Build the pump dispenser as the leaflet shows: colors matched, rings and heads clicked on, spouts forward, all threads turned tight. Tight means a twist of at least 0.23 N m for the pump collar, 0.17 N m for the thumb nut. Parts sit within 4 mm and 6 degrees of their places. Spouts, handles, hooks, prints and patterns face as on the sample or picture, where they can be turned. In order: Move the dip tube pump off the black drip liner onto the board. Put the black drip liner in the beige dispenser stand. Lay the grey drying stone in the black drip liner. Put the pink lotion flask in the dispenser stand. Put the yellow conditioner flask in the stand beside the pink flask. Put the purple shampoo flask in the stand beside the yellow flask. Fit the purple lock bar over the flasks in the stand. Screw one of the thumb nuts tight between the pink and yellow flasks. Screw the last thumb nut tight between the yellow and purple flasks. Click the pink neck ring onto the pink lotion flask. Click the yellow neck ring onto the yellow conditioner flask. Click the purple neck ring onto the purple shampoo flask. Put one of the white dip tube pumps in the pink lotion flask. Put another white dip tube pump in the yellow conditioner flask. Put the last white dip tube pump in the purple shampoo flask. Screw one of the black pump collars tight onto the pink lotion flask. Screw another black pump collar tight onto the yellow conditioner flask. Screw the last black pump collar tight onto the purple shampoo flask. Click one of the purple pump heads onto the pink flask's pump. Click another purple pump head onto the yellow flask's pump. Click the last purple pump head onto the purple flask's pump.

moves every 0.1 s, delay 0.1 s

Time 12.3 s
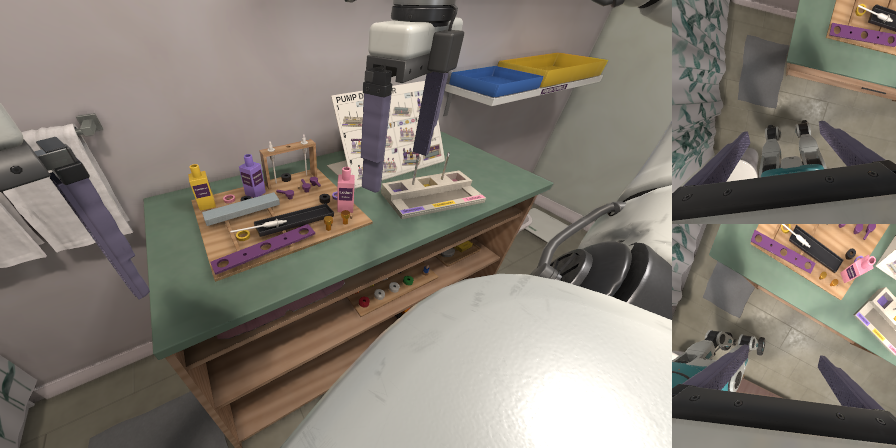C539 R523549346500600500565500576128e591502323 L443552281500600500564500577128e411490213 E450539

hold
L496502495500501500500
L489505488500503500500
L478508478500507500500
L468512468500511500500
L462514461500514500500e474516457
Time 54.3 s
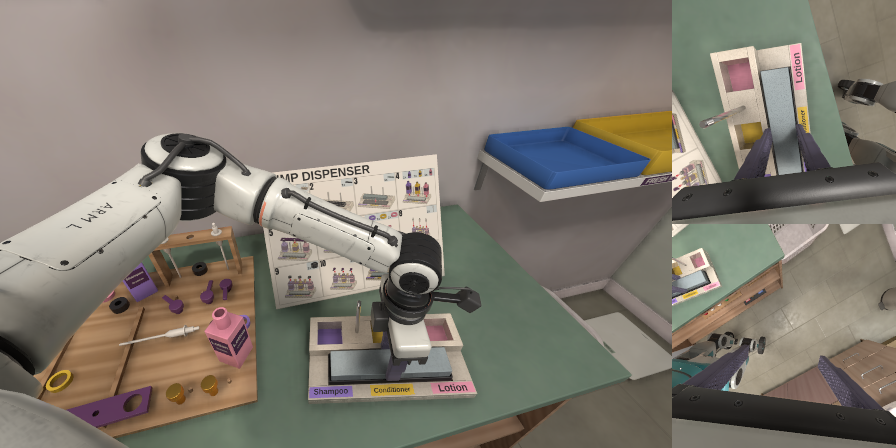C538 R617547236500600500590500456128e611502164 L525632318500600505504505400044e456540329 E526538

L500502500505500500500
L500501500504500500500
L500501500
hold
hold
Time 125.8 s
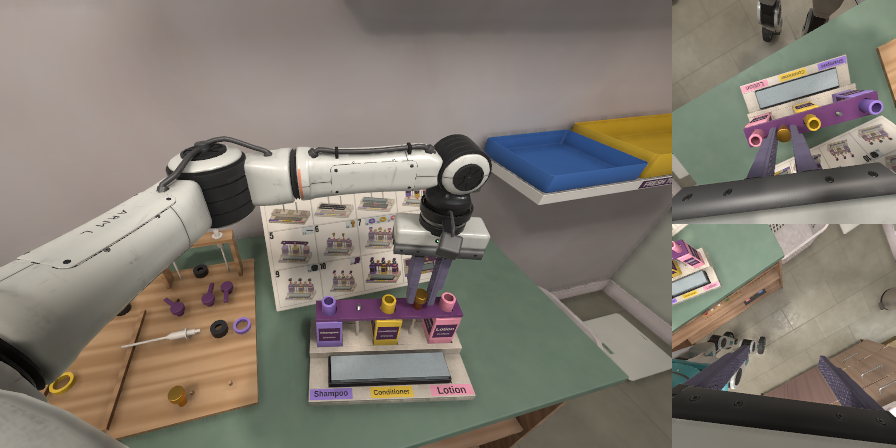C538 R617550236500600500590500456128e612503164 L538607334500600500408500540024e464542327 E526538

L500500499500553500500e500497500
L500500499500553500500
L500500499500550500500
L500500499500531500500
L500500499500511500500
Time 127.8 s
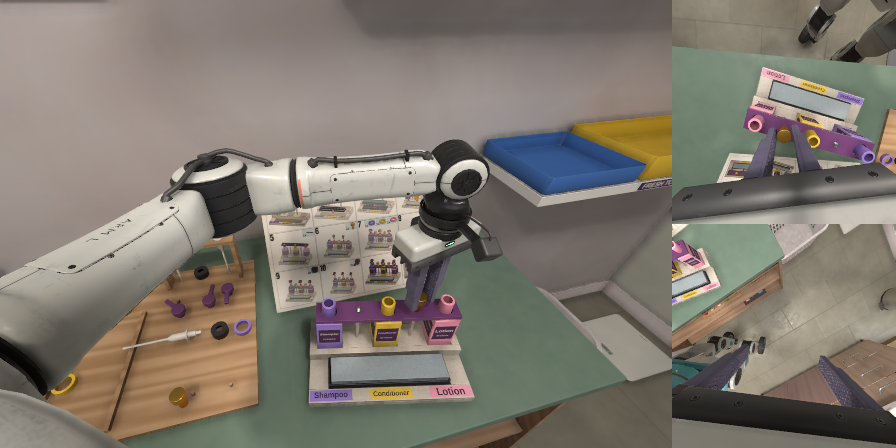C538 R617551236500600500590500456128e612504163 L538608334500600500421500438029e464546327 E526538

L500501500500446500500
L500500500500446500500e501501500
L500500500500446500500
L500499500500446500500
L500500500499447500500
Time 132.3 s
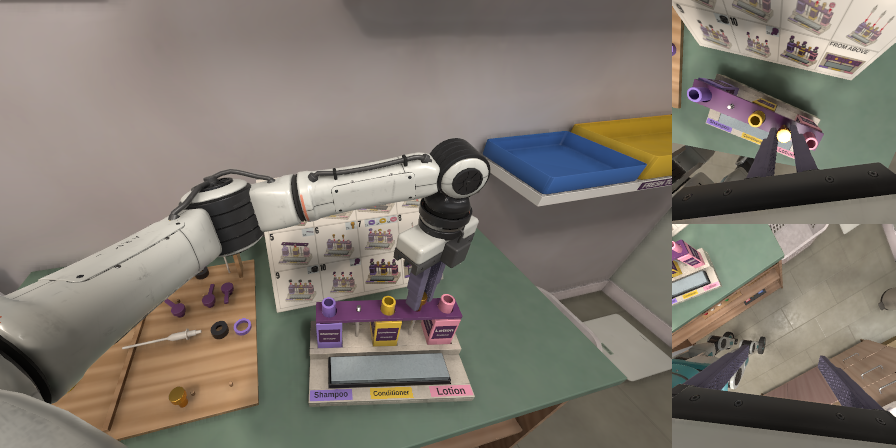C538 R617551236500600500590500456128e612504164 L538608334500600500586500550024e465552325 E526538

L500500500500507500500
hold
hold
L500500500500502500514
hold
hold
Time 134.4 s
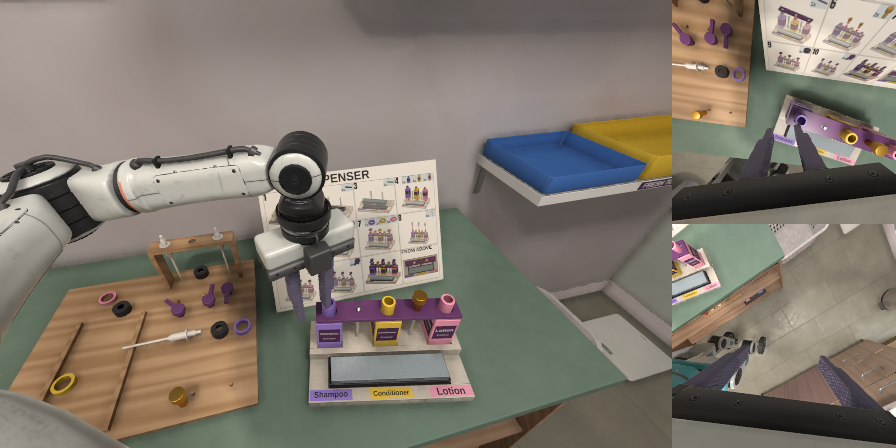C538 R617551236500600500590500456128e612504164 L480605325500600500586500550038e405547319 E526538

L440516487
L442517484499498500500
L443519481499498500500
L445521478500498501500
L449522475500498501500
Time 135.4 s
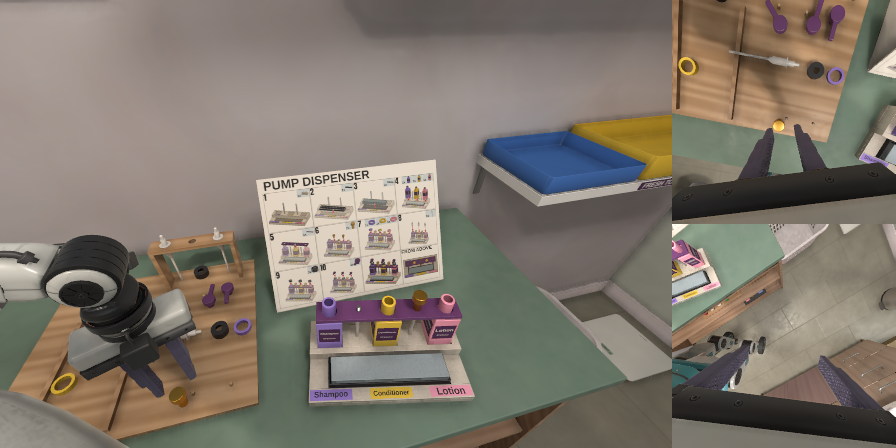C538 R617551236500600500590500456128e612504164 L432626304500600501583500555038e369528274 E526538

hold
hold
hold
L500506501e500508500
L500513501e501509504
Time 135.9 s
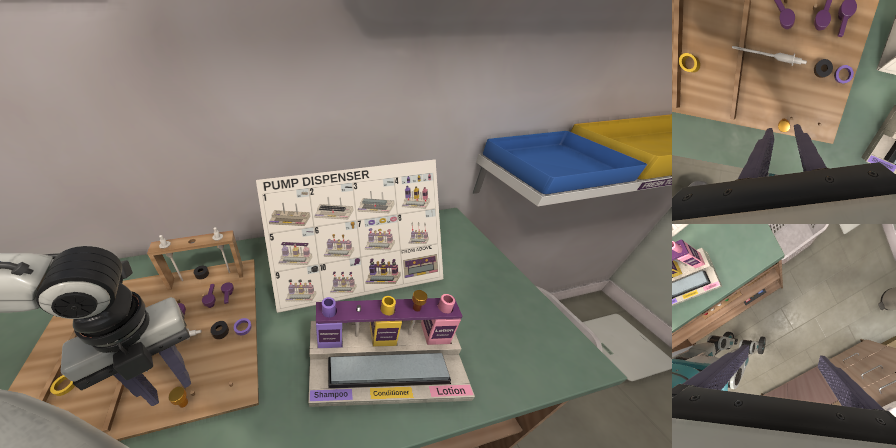C537 R617550236500600500590500456128e612503164 L431626304500600500583500556038e369529274 E526538

L500517501
L500518501500501500500
L499518500
L500513501
L500507500
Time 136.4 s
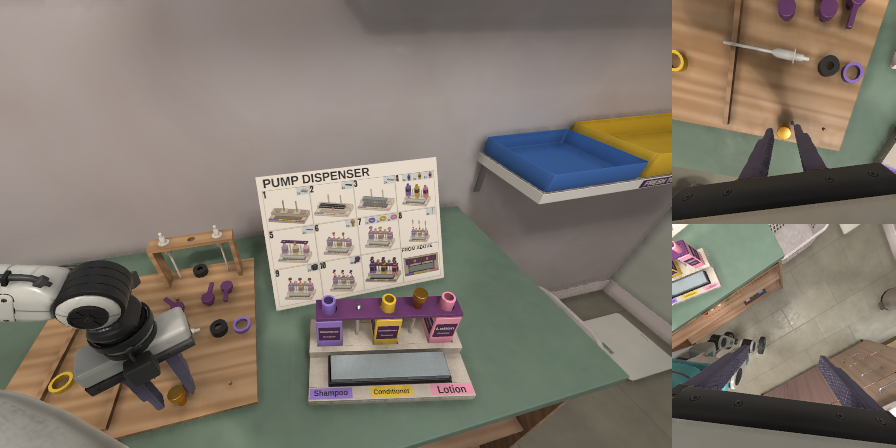C538 R617549236500600500590500456128e611503164 L431634305500600500583500555038e371531279 E526538

hold
hold
L500500500
L500500500500500500471
hold
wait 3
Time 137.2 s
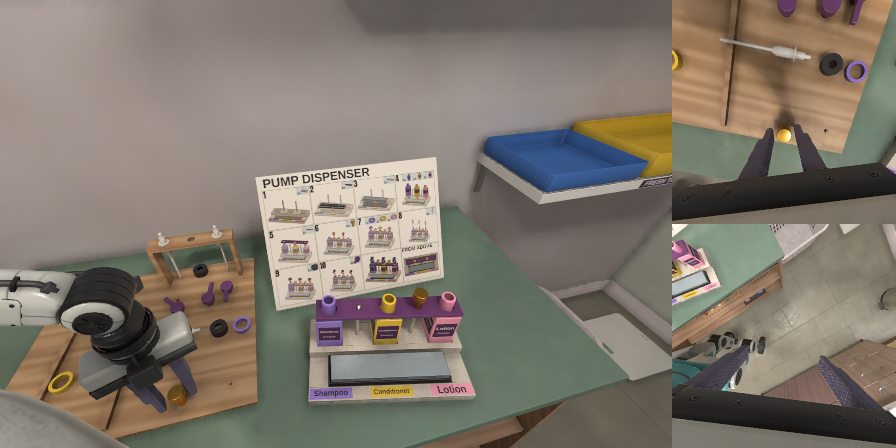C538 R617549236500600500590500456128e611503164 L431635304500600500583500555031e371531279 E526538

hold
hold
hold
L501493501
L503487503
L512488509
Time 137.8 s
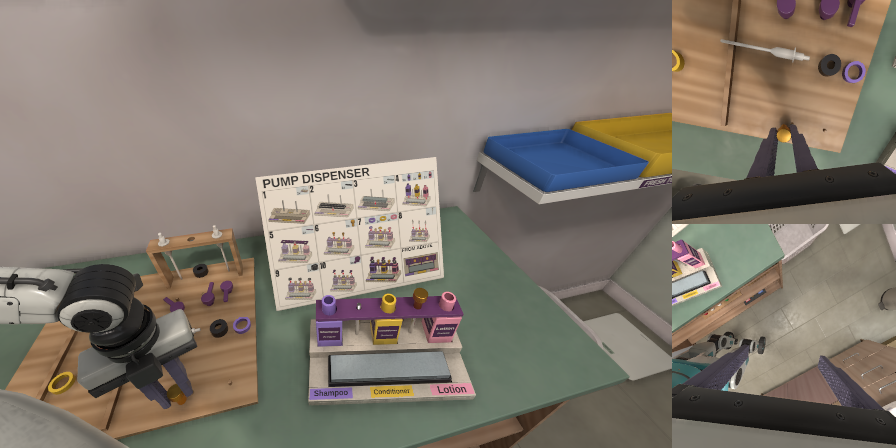C538 R617549236500600500590500456128e611503164 L432632306500600500583500555024e371531278 E526538

L522492515
L533492523
L541490530
L545484531501501500500
L545478529
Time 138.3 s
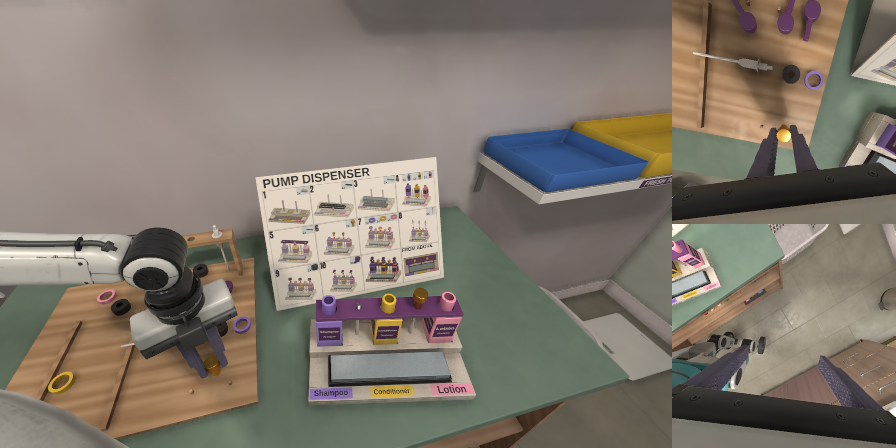C538 R617549236500600500590500456128e611503164 L453625319500600500584500555024e380543297 E526538

L544471526
L542467523e536506536
L541463519
L541461515500501500500
L543462511
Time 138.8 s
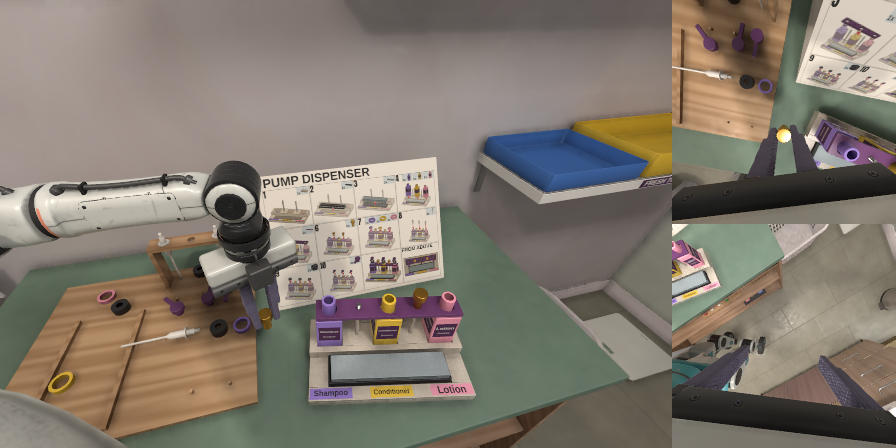C538 R617549236500600500590500456128e611503164 L473608329500600500584500554024e400547316 E526538

L546465509
L550473507
L553483505500501499500
L553496504
L548507503
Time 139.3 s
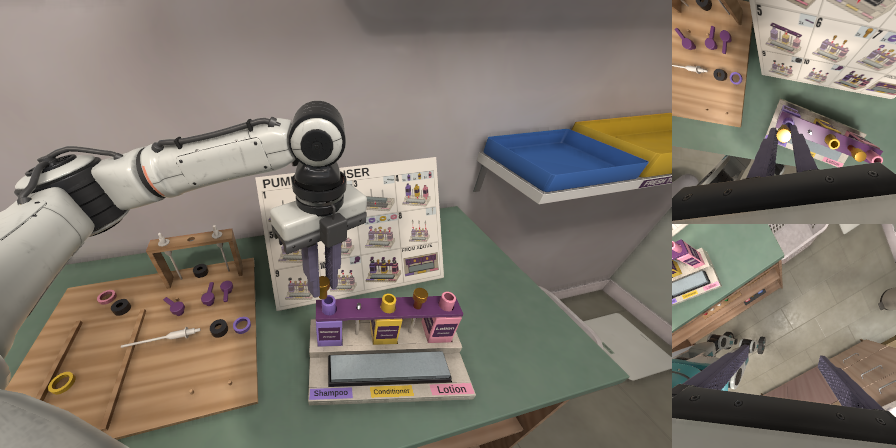C538 R617549236500600500590500456128e611503164 L503597333499600499585501553024e427546328 E526538

L535513503
L521515502
L509510501
hold
hold
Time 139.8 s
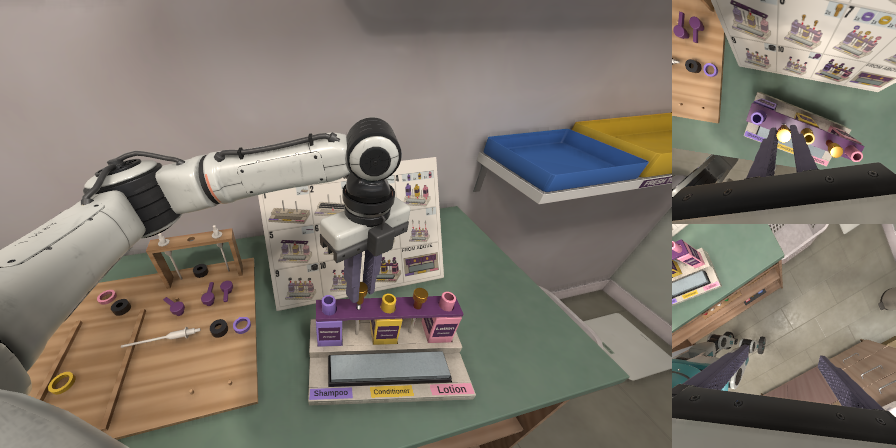C538 R617549236500600500590500456128e611503164 L511602334500600500585500553024e437548329 E526538

hold
hold
L500502499
L500504499
L500504500
L500504500
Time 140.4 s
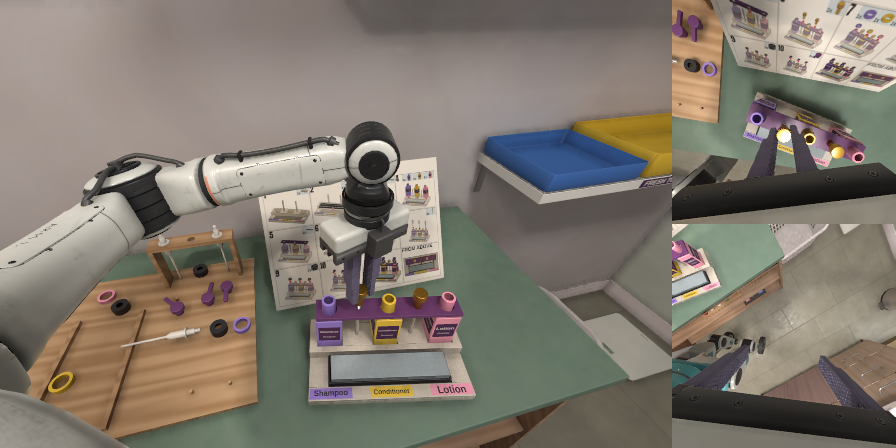C538 R617549236500600500590500456128e611503164 L511603333500600500585500553024e437549329 E526538

L500504500
L500504500e498499500
L500503500e498499500
L500503500e500499500
hold
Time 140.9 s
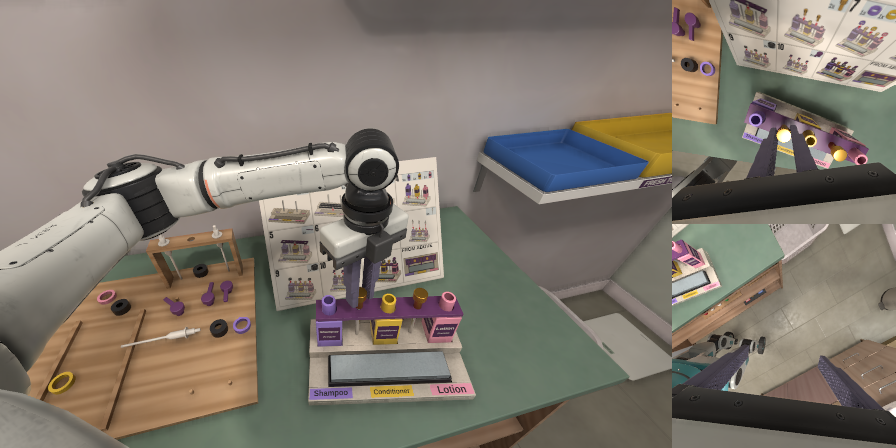C538 R617549236500600500590500456128e611503164 L511605333500600500585500553024e437549329 E526538

hold
hold
L500499500500512500500
L500499500500525500500
L500499500500539500500
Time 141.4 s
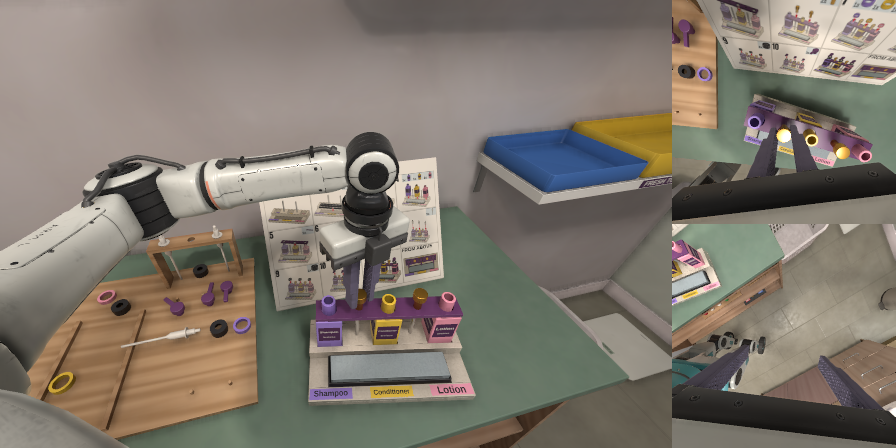C538 R617549236500600500590500456128e611503164 L511606333500600500593500537024e437549329 E526538

L500499500500548500500
L500499500500552500500
L500499500500553500500
L500499500500554500500e500493501
L501499500500554500500
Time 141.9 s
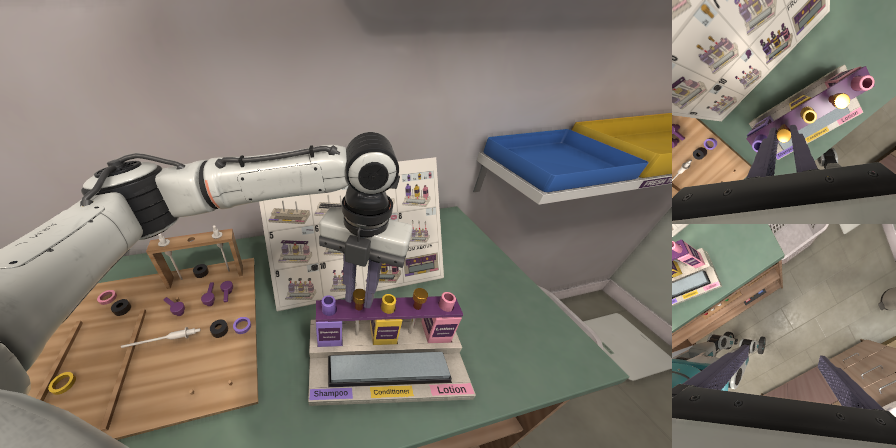C538 R617549236500600500590500456128e612503164 L511606333500600500584500445024e436547329 E526538

L501499500500554500500
L501499500500554500500
L501499500500553500500
L501499500500553500500
L501499500500554500500e500494501
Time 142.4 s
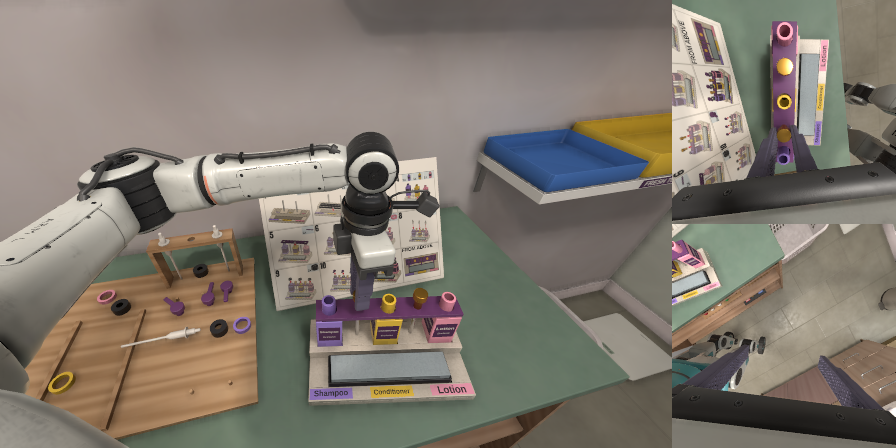C538 R617549236500600500590500456128e612503164 L511606333500600500489500401024e436546329 E526538

L501499500500554500500
L501499500500553500500
L501499500500554500500
L501499500500554500500
L501499499500553500500e500496500
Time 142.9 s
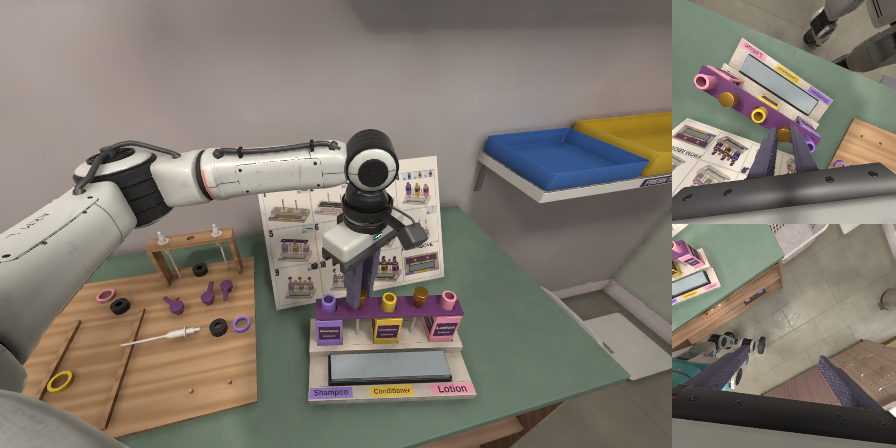C538 R617548236500600500590500456128e611502164 L511605333500600500415500448024e436544329 E526538

L501499499500553500500
L501499499500554500500
L501499499500554500500
L500499499500554500500
L500499499500554500500e499497500
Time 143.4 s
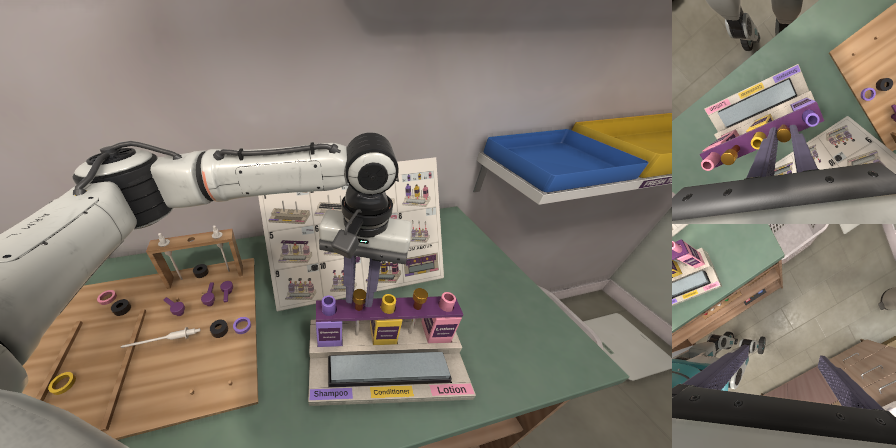C538 R617550236500600500590500456128e612503164 L511606333500600500415500552024e436545329 E526538

L500499499500553500500
L500499499500553500500
L500499500500550500500
L500499500500532500500
hold
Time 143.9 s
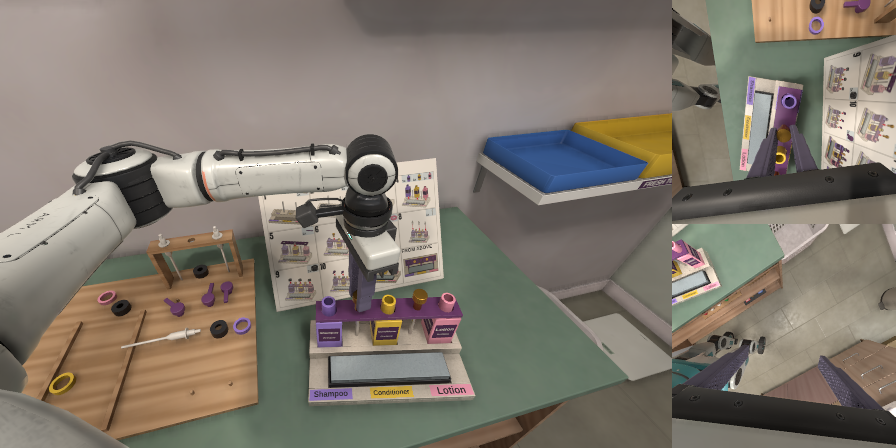C538 R617550236500600500590500456128e612503164 L511607333500600500475500597024e436544329 E526538

hold
hold
L500499500500499500510
L500499500500495500505
L500499500500476500500e499498500
L500499500500457500500
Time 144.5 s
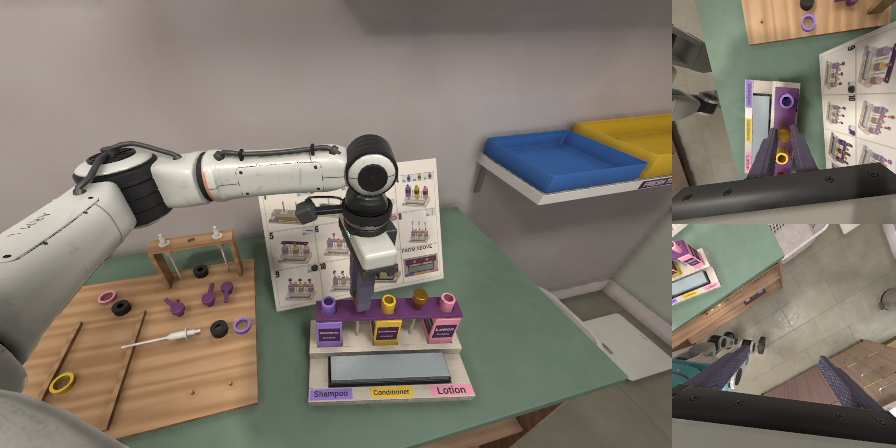C538 R617550236500600500590500456128e612503164 L511606333500600500462500592032e436544329 E526538

L500501500500448500500
L500501499500446500500e499502500
L500500499500446500500
L499499500500446500500
L500500500500446500500e500501500
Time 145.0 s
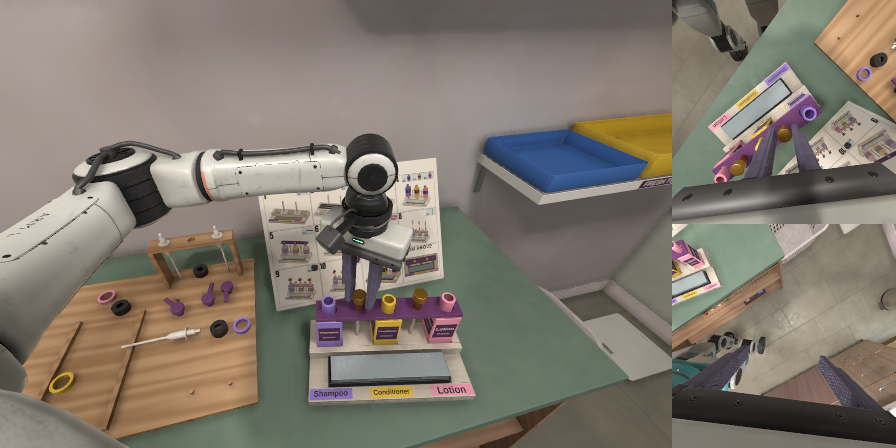C538 R617550236500600500590500456128e612503164 L511606333500600500402500518029e436545329 E526538

L500501500500446500500
L500500500500446500500
L500500500500446500500e500501500
L500500500500446500500
L500500500500446500500
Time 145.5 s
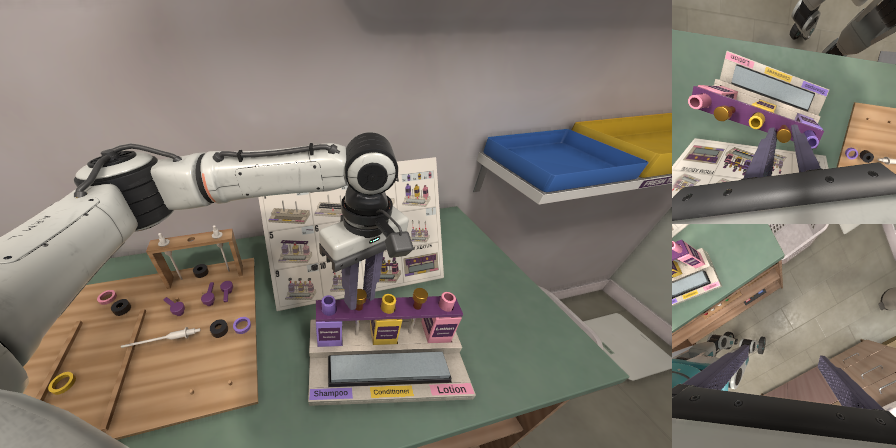C538 R617549236500600500590500456128e611503164 L511606333500600500432500426029e436545329 E526538

L500500500499446500500
L500500500500446500500e500500500
L500500500500446500500
L500500500500446500500
L500500500500446500500
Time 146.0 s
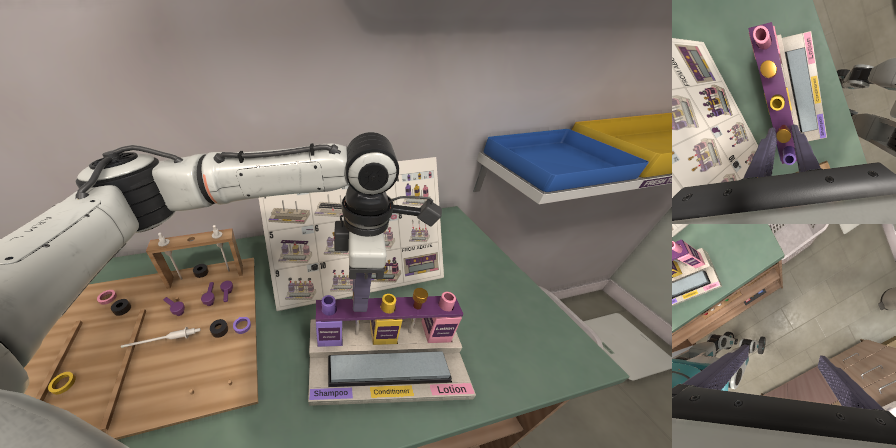C538 R617549236500600500590500456128e611503164 L511606333500600500527500404029e436547329 E526538

L500500500500446500500e500501500
L500500500500446500500
L500500500500446500500
L500500500500447499500
L500500500500447499500e500500500
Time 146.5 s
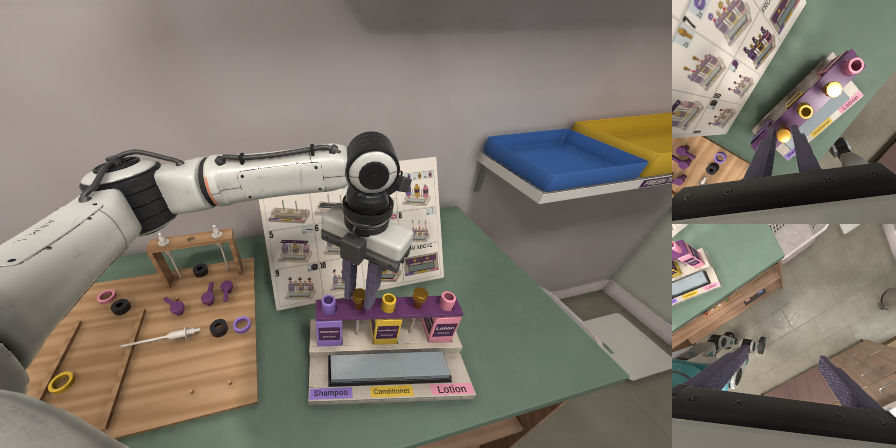C538 R617549236500600500590500456128e611503164 L511605333500600500596500471029e436548329 E526538

L500500500499446500500
L500500500499446500500
L500500500500446500500
L500500500500446500500
L500500500500446500500
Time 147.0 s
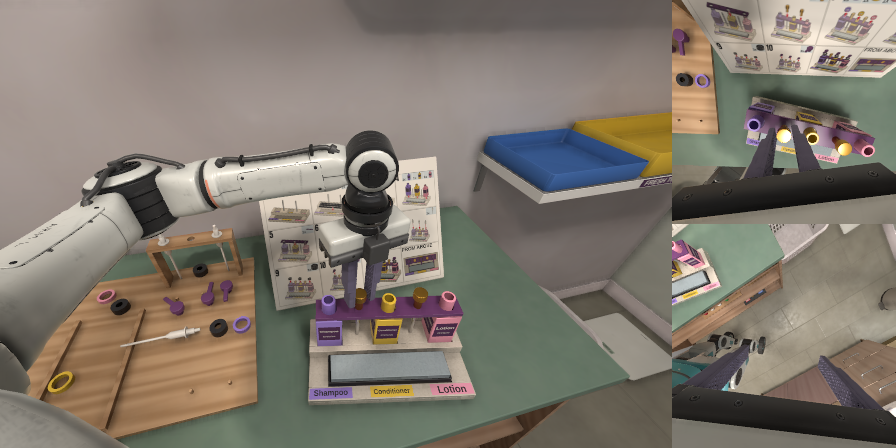C538 R617549236500600500590500456128e611502164 L511605333500600500575500566029e437549329 E526538

L500500500500450500500e501500500
L500500500500468500500
L500500500
hold
hold
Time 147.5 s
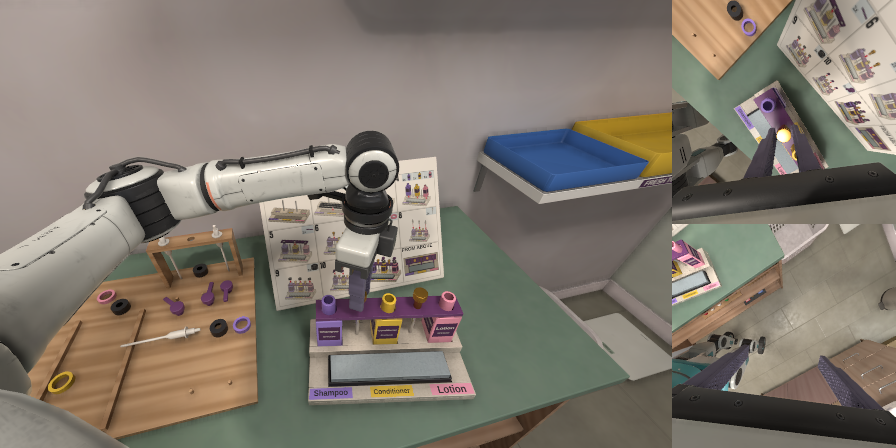C538 R617549236500600500590500456128e611503164 L511605333500600500536500593029e437550329 E526538

L500500500500503500480
L500500500500509500500
L500500500500526500500
L500500500500544500500
L500500500500552500500
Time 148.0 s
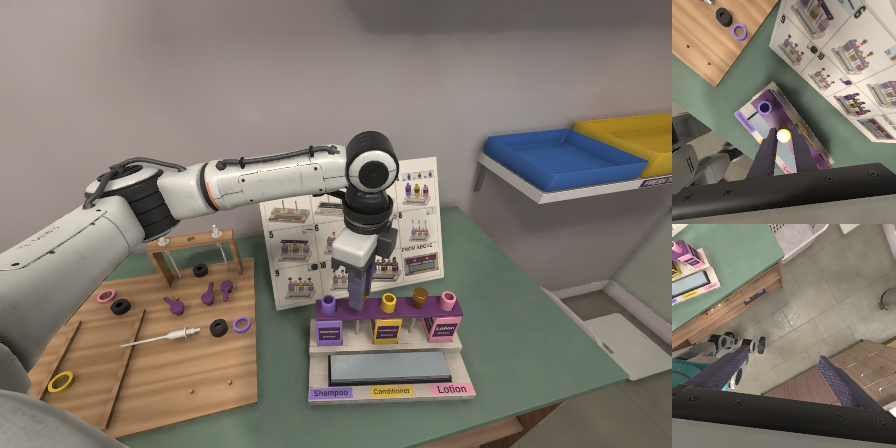C538 R617549236500600500590500456128e611503164 L511606333500600500560500580024e437550329 E526538

L500500500500553500500
L500500500500554500500e500494501
L500500500500554500500
L500500500500553500500
L500500500500553500500
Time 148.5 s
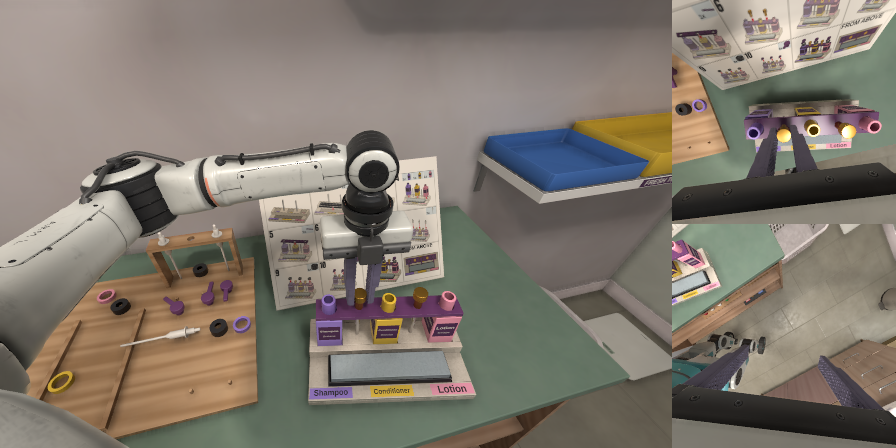C538 R617549236500600500590500456128e611502164 L511605333500600500599500483024e437548329 E526538

L500500500500554500500
L501500500500554500500e498496500
L501500500500554500500
L501500500500553500500
L501500500500553500500
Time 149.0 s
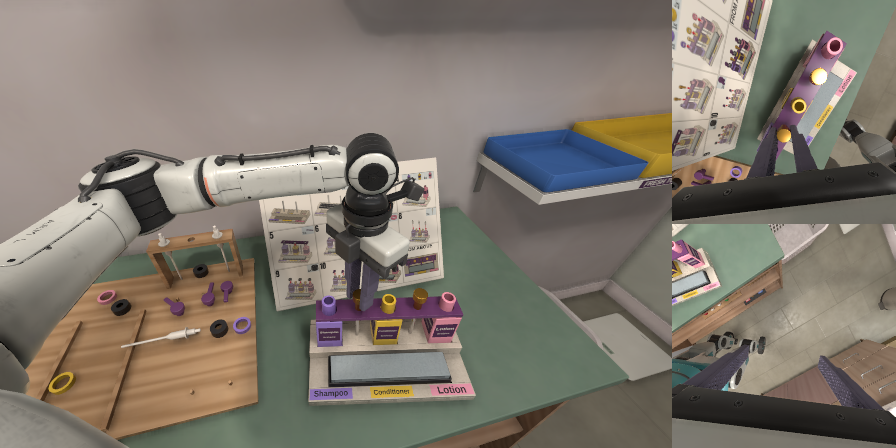C538 R617550236500600500590500456128e612503164 L511606333500600500547500412024e436547329 E526538

L501500500500554500500
L501500500500554500500e501494501
L501500500500554500500
L501500500500553500500
L501500500500553500500
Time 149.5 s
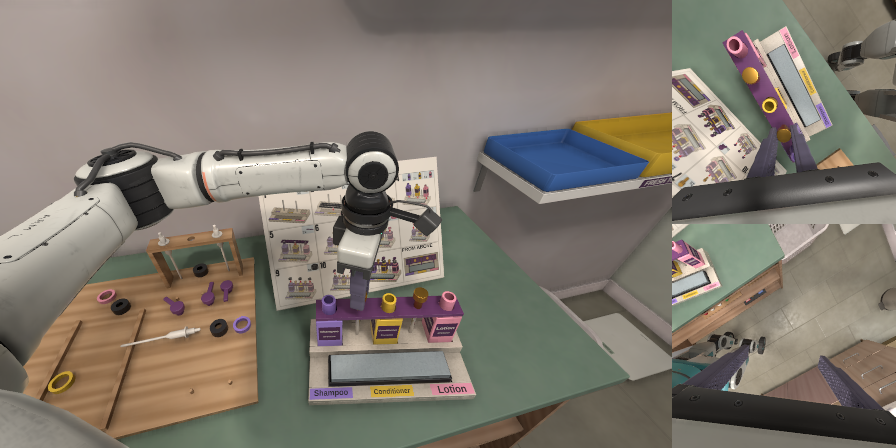C538 R617549236500600500590500456128e611502164 L511606334500600500451500413024e436545329 E526538

L501500500500554500500
L501500500500554500500
L501500499500553500500e500496500
L501500499500553500500
L500500499500554500500
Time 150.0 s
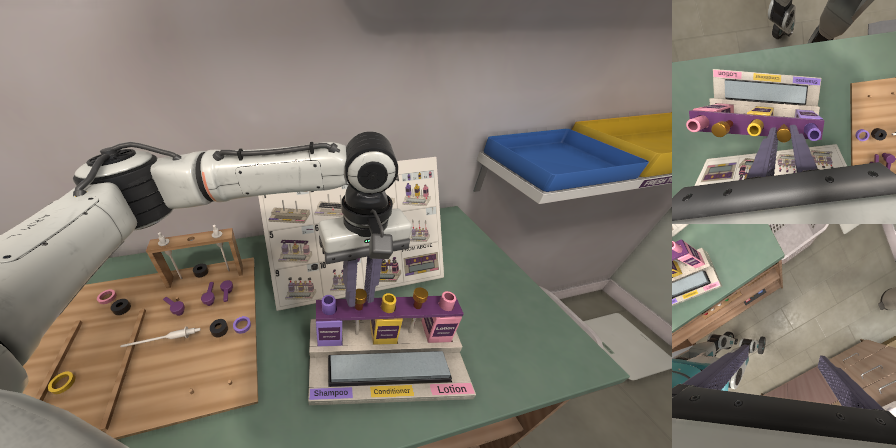C538 R617550236500600500590500456128e612503164 L511607333500600500400500504024e436545329 E526538

L500500499500554500500
L500500499500554500500
L500500500500554500500e502495501
L500500500500553500500
L500500500500549500500
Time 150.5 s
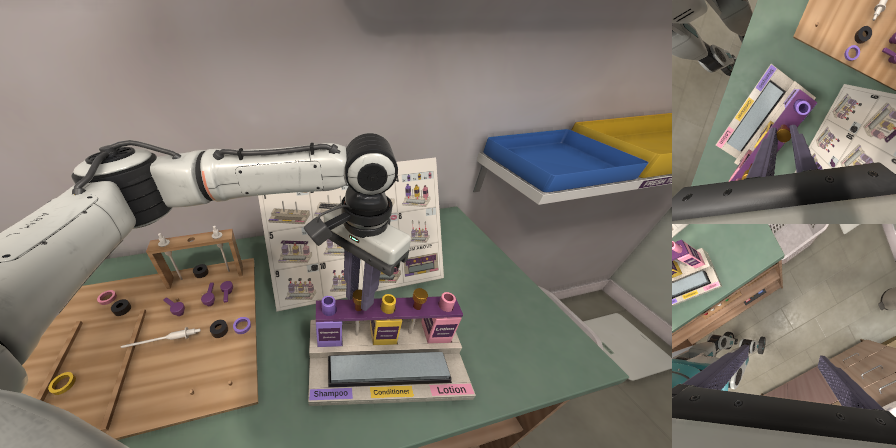C538 R617548236500600500590500456128e611502164 L511605334500600500450500587024e436542329 E526538

L500500500500531500500
L500500500500512500500
hold
hold
L500500500500498500510
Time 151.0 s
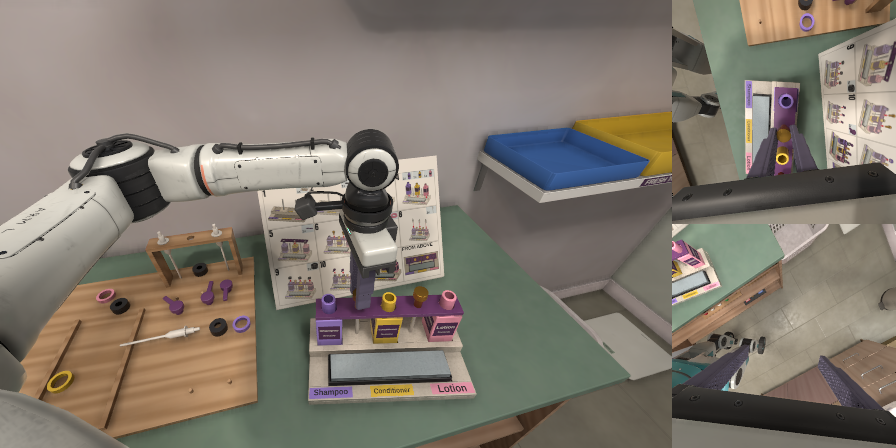C538 R617548236500600500590500456128e611502164 L511605333500600499476501597024e436542329 E526538

L500500500500494500505
L500500500500476500500
L500500500500457500500
L500500500500448500500
L500500500500446500500
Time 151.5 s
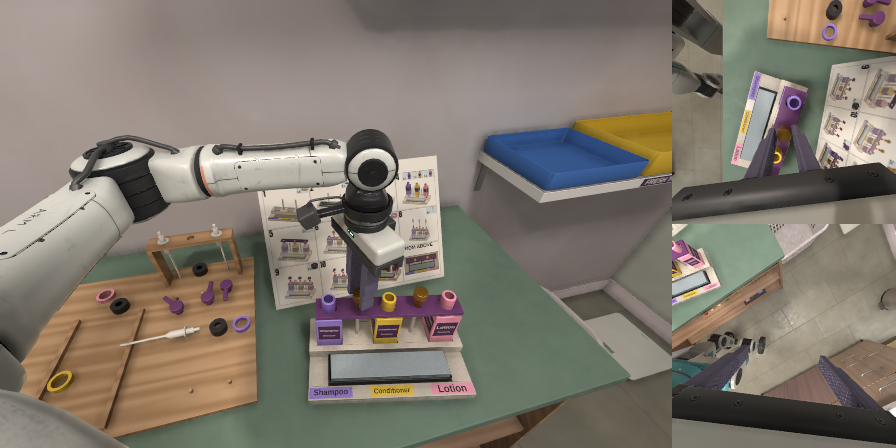C538 R617548236500600500590500456128e611502164 L511605333500600500437501577029e436543329 E526538

L500500500500446500500e500500500
L500500500500446500500
L500500500500446500500
L500500500500446501500e500501500
L500500500500446501500
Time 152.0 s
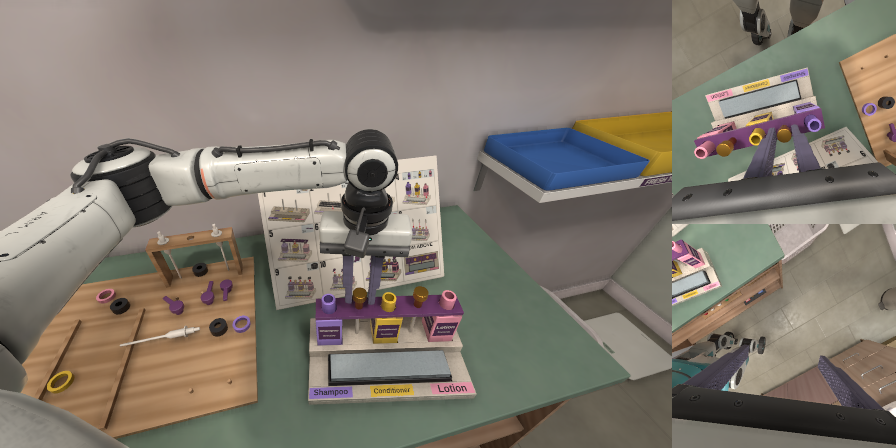C538 R617548236500600500590500456128e611502164 L511605333500600500401500487029e436544329 E526538

L500500500500446500500
L500500500500446500500e499500500
L499500500500446500500
L500500500500446500500
L500500500500446500500
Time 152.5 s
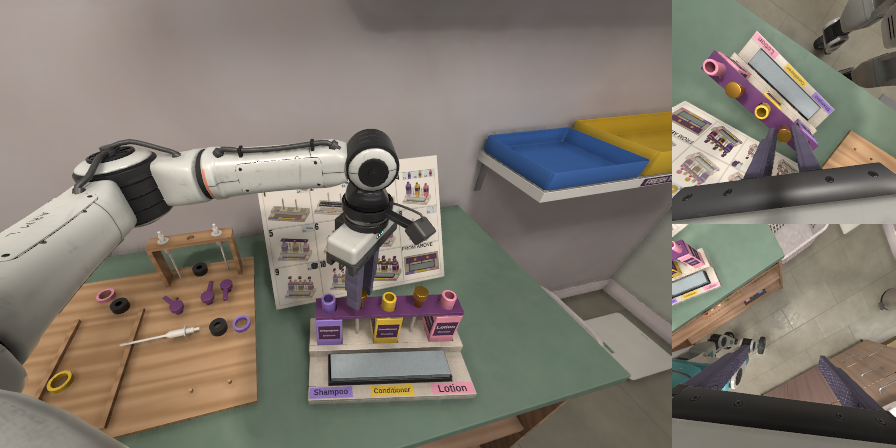C538 R617548236500600500590500456128e611502164 L511605333500600500468500405029e436545329 E526538

L500501500500446500500
L500500500500446500500e500500500
L500500500500446500500
L500500500500446500500
L500500500500446500500
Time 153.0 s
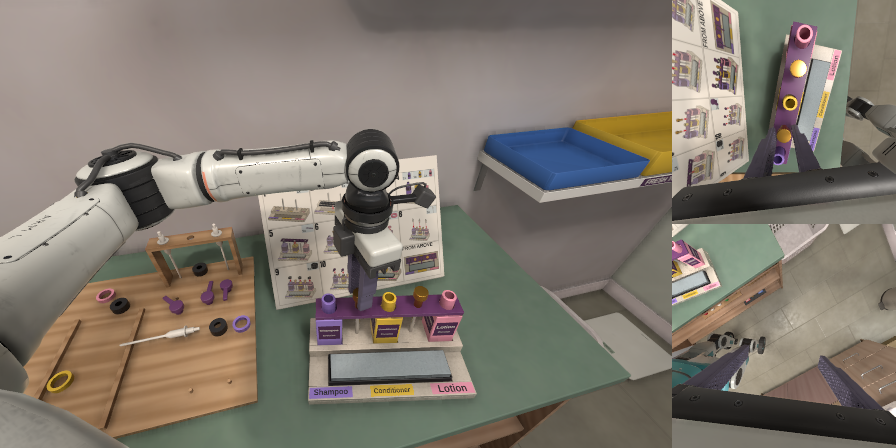C538 R617548236500600500590500456128e611502164 L511605333500600500563500422029e436546329 E526538

L500500500500446500500e501500500
L500500500500447500500
L500500500500447499500
L500500500500446499500
L500500500500446500500
